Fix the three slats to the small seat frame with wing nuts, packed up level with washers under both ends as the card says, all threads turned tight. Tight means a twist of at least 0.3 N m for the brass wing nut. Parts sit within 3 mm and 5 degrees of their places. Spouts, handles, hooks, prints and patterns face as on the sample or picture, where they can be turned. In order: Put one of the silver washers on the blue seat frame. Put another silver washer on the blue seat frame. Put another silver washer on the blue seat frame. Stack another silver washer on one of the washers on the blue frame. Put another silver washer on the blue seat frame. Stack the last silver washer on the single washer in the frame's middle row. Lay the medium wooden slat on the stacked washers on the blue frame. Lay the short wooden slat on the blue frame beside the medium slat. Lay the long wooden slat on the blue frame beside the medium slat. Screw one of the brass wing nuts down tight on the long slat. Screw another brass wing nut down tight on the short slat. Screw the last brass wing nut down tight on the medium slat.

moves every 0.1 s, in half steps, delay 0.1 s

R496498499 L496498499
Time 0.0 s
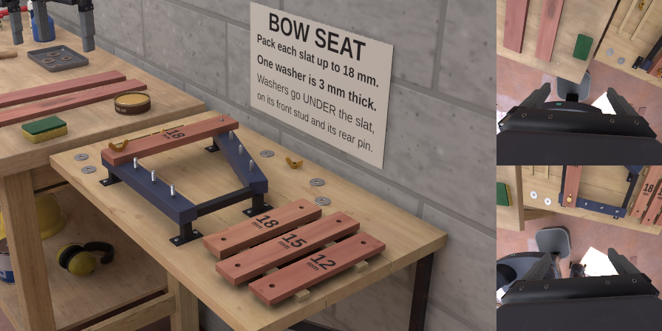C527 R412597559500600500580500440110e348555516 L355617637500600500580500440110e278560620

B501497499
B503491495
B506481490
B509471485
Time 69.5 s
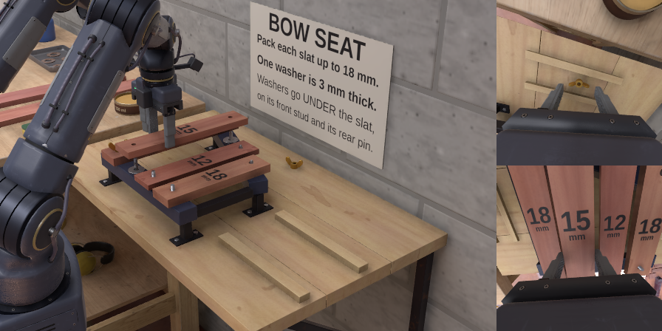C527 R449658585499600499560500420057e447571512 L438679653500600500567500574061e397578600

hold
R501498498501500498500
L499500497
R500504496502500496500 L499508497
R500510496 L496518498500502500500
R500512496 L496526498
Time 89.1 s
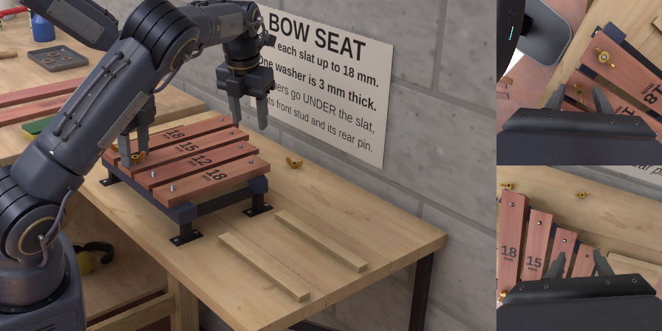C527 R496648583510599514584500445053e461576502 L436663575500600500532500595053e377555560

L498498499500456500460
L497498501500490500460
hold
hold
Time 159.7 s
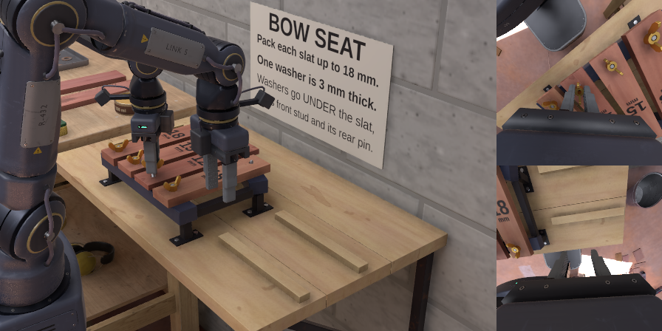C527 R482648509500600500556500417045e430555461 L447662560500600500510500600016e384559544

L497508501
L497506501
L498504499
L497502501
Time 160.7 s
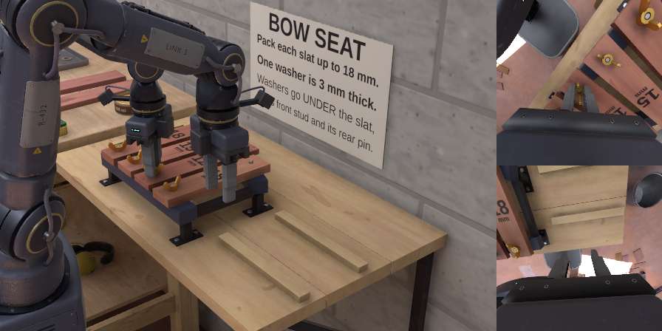C527 R482648509500600500556500417045e431555461 L447664560500600500543500590016e385558548

L497500501500616500500
L497500501500618500500
L497500501500618500500
L497500501500614500500
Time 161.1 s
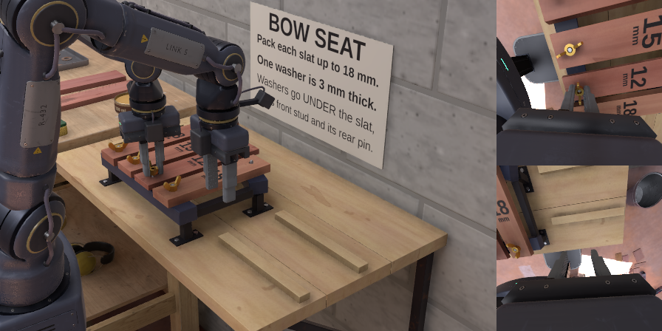C527 R482648509500600500556500417045e430555461 L447664560500600500597500524016e384557559

L497500501500616500500
L497500501500616500500
L497500501500616500500
L497500501500614500500
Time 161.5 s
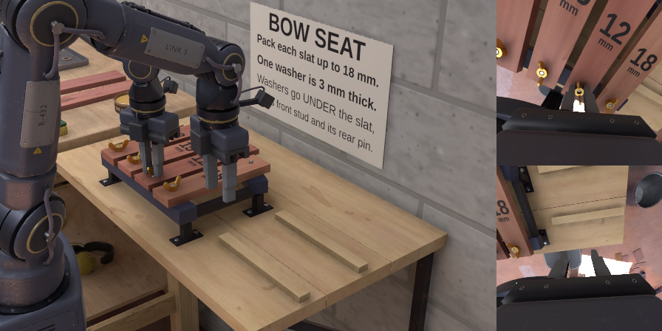C527 R482648509500600500556500417045e430555461 L447664560500600500581500441016e384558568

L497500501500614500500
L497500501500616500500
L497500501500614500500
L497500501500616500500
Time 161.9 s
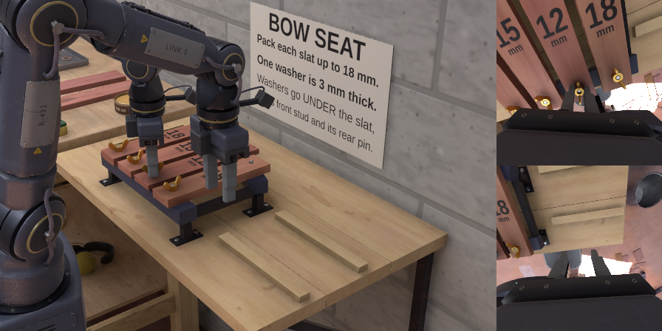C527 R482648509500600500556500417045e430555461 L447664561500600500507500400016e385559576

L497500501500616500500
L497500501500616500500
L497500501500616500500
L499500502500614500500
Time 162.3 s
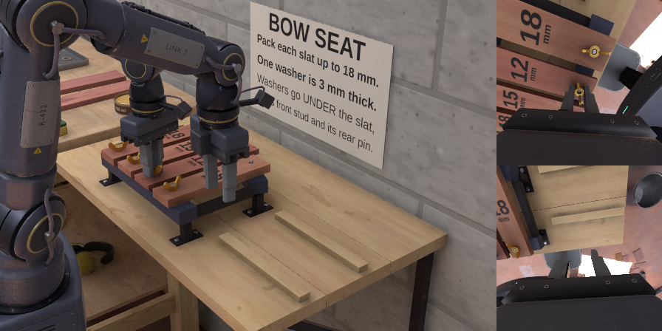C527 R482648509500600500556500417045e430555461 L447664561500600500428500431016e385562583

L499500502500616500500
L499500502501616498500
L500500500501616498500
L500500500500618500500
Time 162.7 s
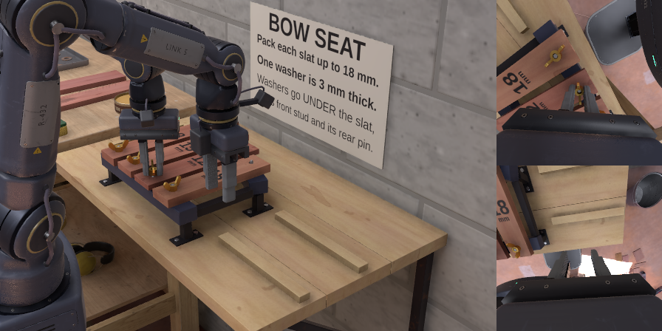C527 R482648509500600500556500417045e430555461 L447664561500600500400500510016e386565590

L500500500500614500500
L498500499499614497500
L498498499498616499500
L498498499500616500500
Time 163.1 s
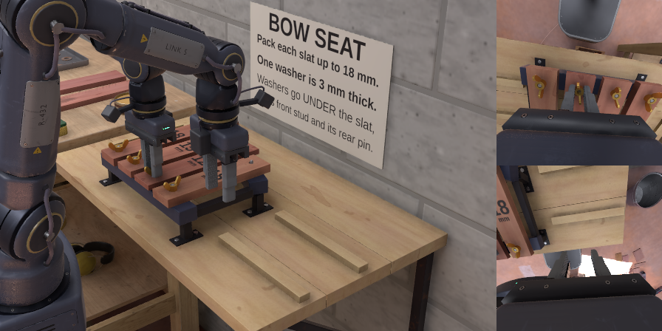C527 R482648509500600500556500417045e430555461 L447664561500600500444500583016e387569596

L498498499501614498500
L498498499498608499500
L498498499500568500500
hold
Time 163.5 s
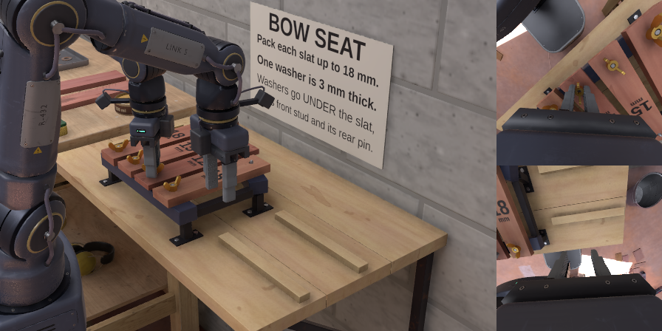C527 R482648509500600500556500417045e430555461 L447664561500600500525500597016e389574603

L500498500498504499500
hold
hold
L500498500500498500537
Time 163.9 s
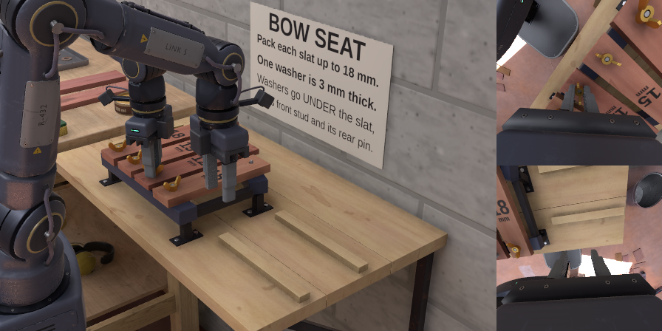C527 R482648509500600500556500417045e430555461 L447664561500600500536500593016e389575603

hold
hold
hold
hold
L496500500
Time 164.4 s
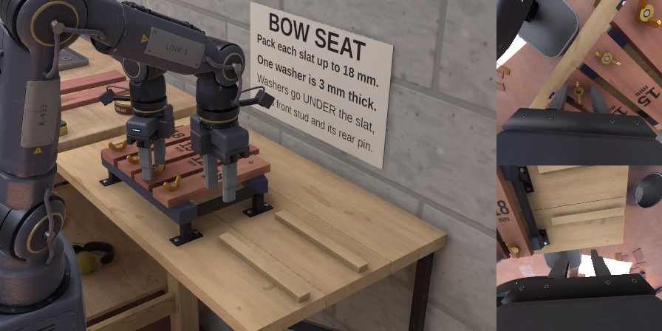C527 R482648509500600500556500417045e430555461 L447664561500600500535500594050e389575603

L496500500500492500500
L497498501500452500500
L498496499500410500500
L498496499500390500500
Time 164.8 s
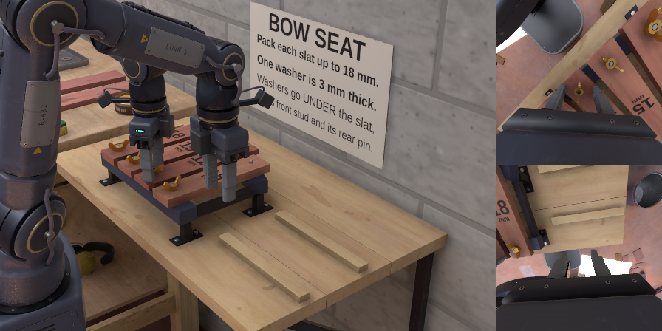C527 R482648509500600500556500417045e430555461 L447664561499600500512500599053e389574602

L498496499500386500500
L497496501500386500500
L498498499500384500500
L498498499500384500500
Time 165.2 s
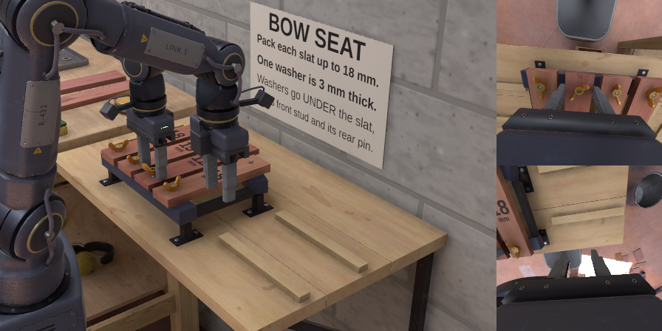C527 R482648509500600500556500417045e430555461 L447664561500600500433500574053e387569596

L498496499500384500500
L497496501500388500500
L497498501502386501500
L496500500502388501500
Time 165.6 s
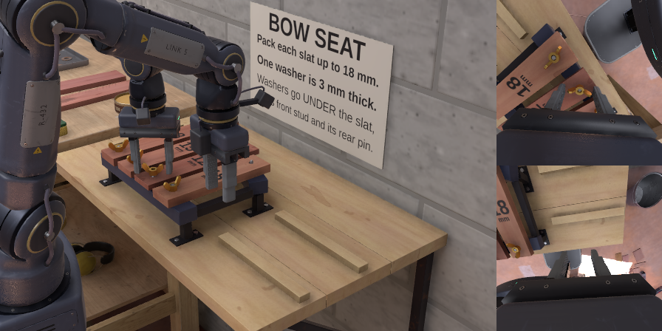C527 R482648509500600500556500417045e430555461 L447663561500600500400500497053e386565589

L498500499500384500500
L498498499500386500500
L498498499500386500500
L498498499500386500500
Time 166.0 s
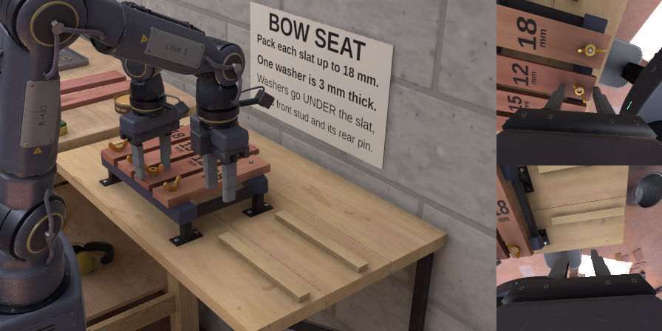C527 R482648509500600500556500417045e430555461 L447663561500600500437500422053e385562583

L497498501500386500500
L497498501500386500500
L497500501500386500500
L497500501500388500500
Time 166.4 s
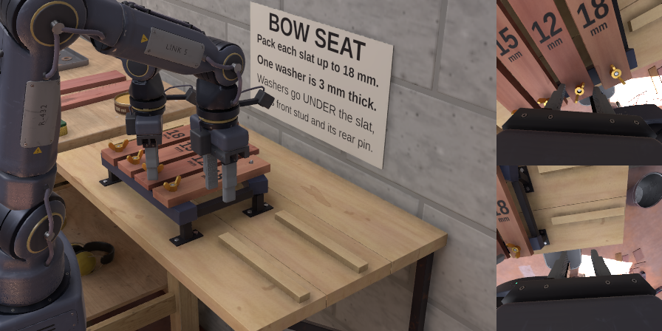C527 R482648509500600500556500417045e430555461 L447663561500600500518500402053e384559576

L498500499500386500500
L498498499500384500500
L497498501500386500500
L497500501500388500500
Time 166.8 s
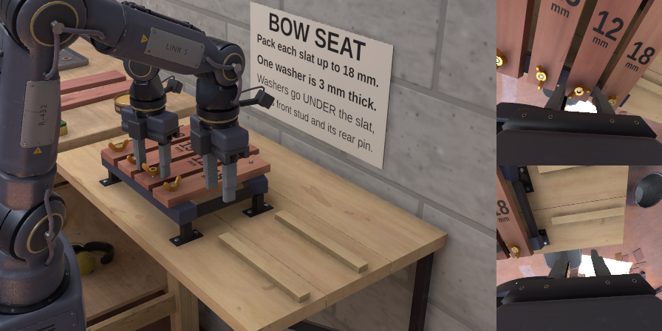C527 R482648509500600500556500417045e430555461 L447663561500600500587500450053e384558569

L498500499500386500500
L498498499500388500500
L497498501500386500500
L497500501500388500500
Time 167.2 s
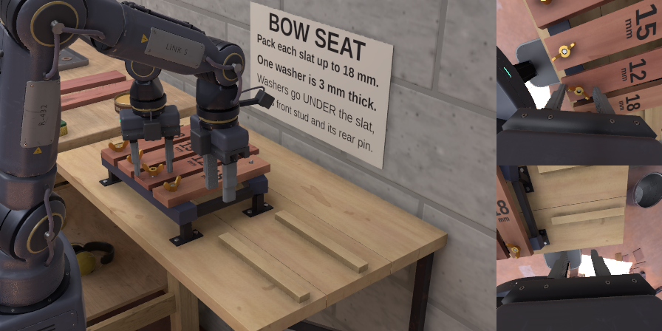C527 R482648509500600500556500417045e430555461 L447663561500600500594500533053e384557561

L497500501502386501468
L498500499502386501500
L498500499501396498460
L497498501501434498460
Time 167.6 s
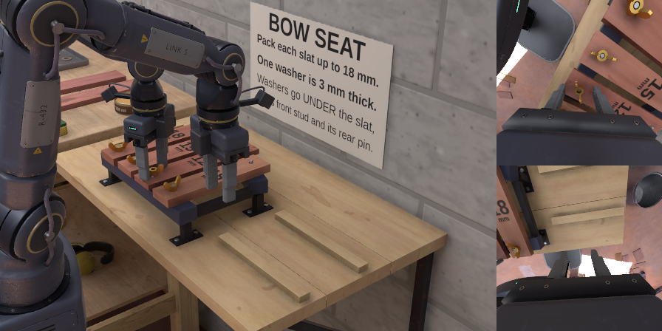C527 R482648509500600500556500417045e430555461 L447663561500600500537500593053e385558551

L496498500500476500460
L497500501500496500465
hold
hold
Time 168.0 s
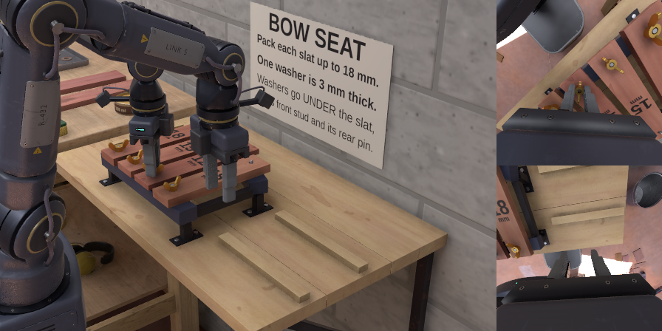C527 R482648509500600500556500417045e430555461 L447663560500600500518500598016e385558547

L497500501500510500500
L497500501500550500500
L497500501500594500500
L497500501500616500500
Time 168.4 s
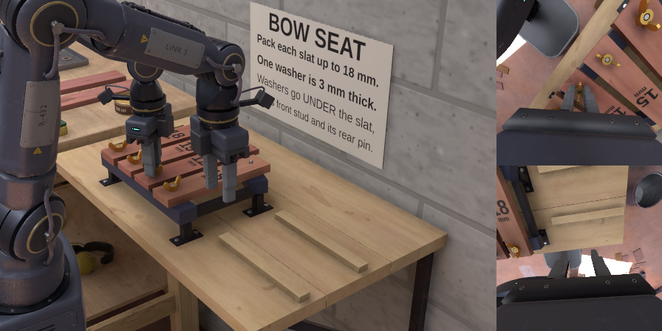C527 R482648509500600500556500417045e430555461 L447663560500600500542500591016e385558549

L497500501500620500500
L497500501500616500500
L497498501500618500500
L497498501500618500500
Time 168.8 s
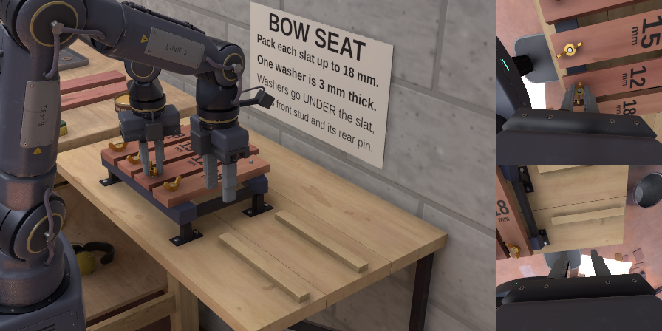C527 R482648509500600500556500417045e430555461 L447663560500600500597500523016e384557559

L497498501500618500500
L497498501500620500500
L497498501500618500500
L497498501500618500500
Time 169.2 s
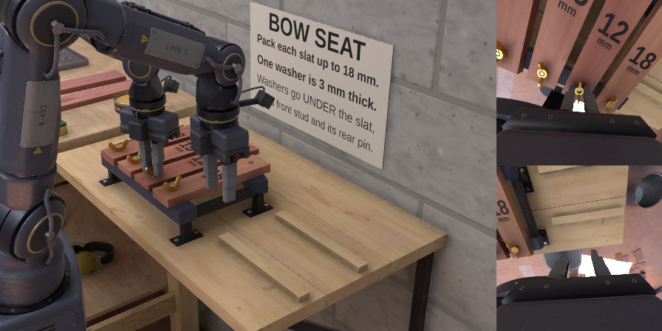C527 R482648509500600500556500417045e430555461 L447663561500600500579500439016e384558568

L497498501500618500500
L497498501500618500500
L497498501500620500500
L497498501500620500500
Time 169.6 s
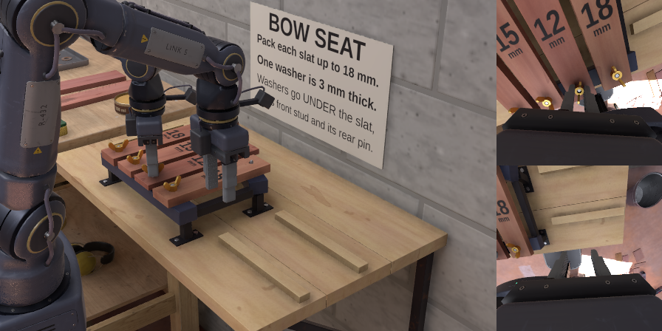C527 R482648509500600500556500417045e430555461 L447663561500600500501500400016e384559576

L497498501500618500500
L497498501500618500500
L498498499500618500500
L498498499500620500500
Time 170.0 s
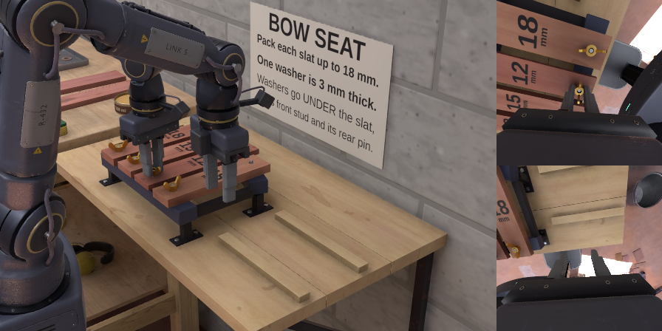C527 R482648509500600500556500417045e430555461 L447663561500600500423500436016e385562583

L498498499500620500500
L497498501500620500500
L497498501500618500500
L497498501500616500500
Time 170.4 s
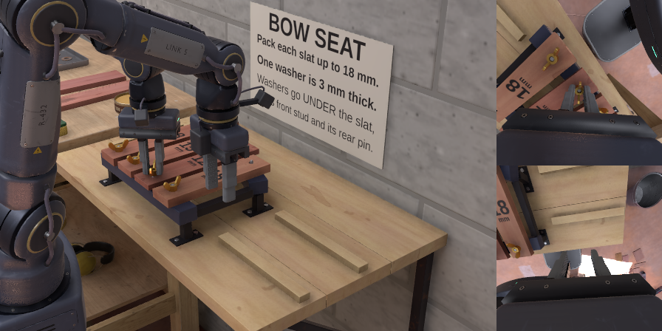C527 R482648509500600500556500417045e430555461 L447664561500600500402500521016e386565590

L497498501500616500500
L497498501500620500500
L498498499498610499500
L497498501500572500500
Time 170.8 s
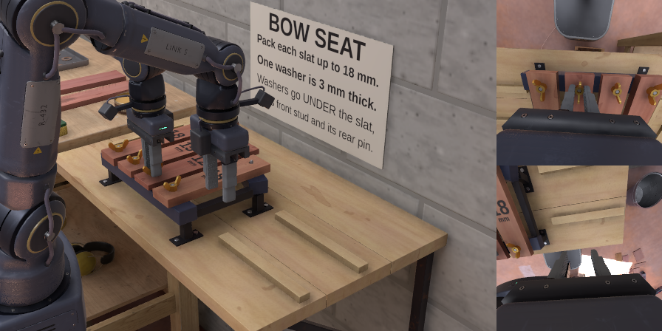C527 R482648509500600500556500417045e430555461 L447664561500600500454500589016e387569597

hold
hold
hold
hold
L497498501500550500500
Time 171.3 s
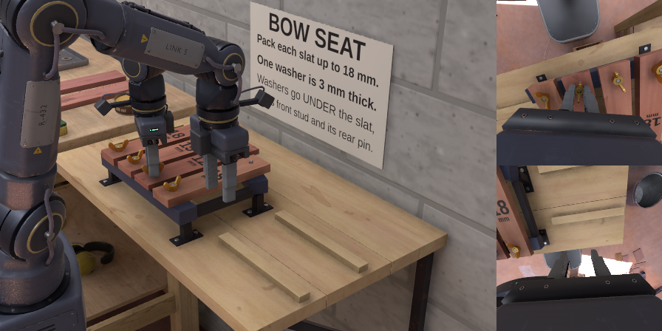C527 R482648509500600500556500417045e430555461 L447664561500600500473500596016e388571599

L497498501501592498500
L497498501498568499500
hold
hold
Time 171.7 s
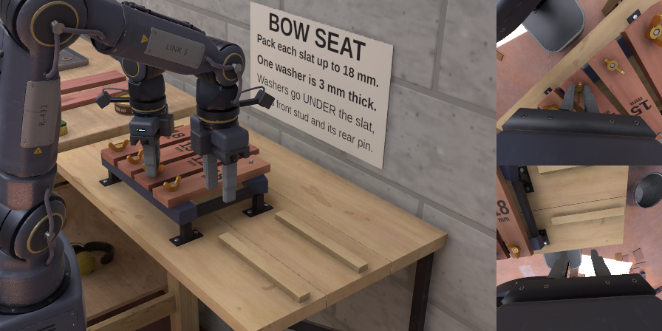C527 R482648509500600500556500417045e430555461 L447664561500600500518500598016e388573602

L497496501500500500500
hold
hold
L497496501500498500537
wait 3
L498498499
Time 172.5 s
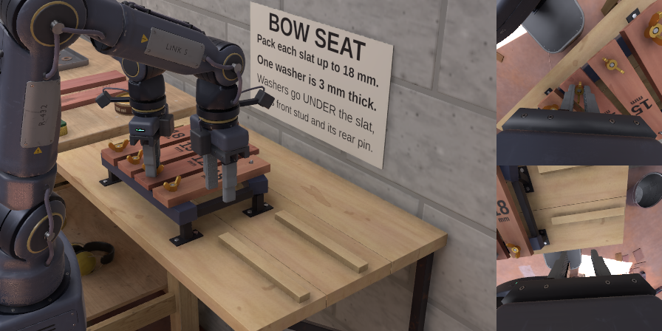C527 R482648509500600500556500417045e430555461 L447664561500600500518500598023e388573603

hold
hold
hold
L498498499500492500500
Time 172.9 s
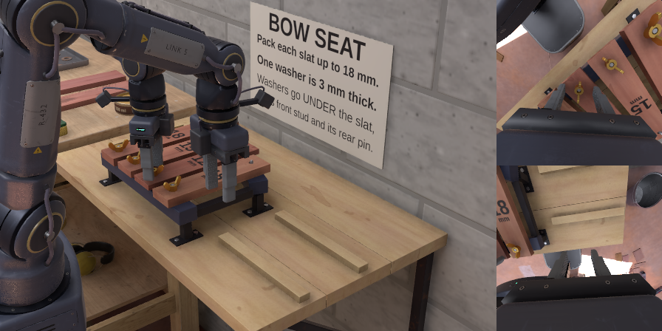C527 R482648509500600500556500417045e430555461 L447663561500600500517500598053e388574602

L498498499500452500500
L497500501500406500500
L498500499500386500500
L498498499500382500500
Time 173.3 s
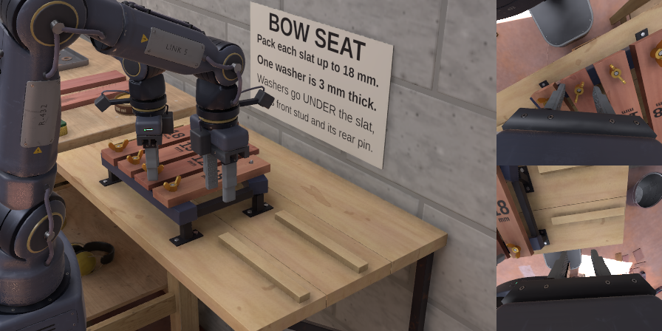C527 R482648509500600500556500417045e430555461 L447664561500600500481500598053e388571600

L498498499501382498500
L497498501500382500500
L498498499500382500500
L498500499500380500500
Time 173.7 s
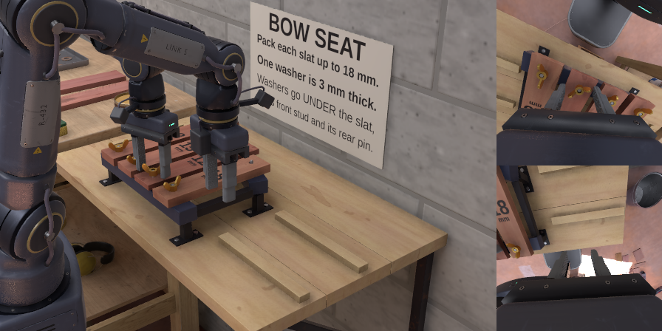C527 R482648509500600500556500417045e430555461 L447663561500600500412500547053e386567593

L498498499500380500500
L497498501500382500500
L497498501500380500500
L496500500500382500500
